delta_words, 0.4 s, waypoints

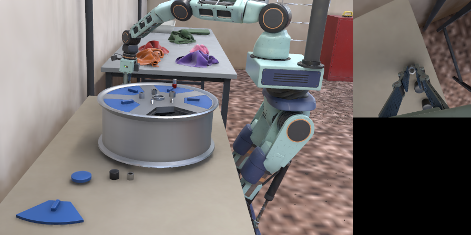R -222 536 1844, -10 100 3, 14 -1 99, 18. Base. Camera 567, 2 33 94, 100 -5 0

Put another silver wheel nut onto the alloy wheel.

R right 14 up 87 near 26 tipaway 1 ccw 17 tipright 2 close 18 B500500500
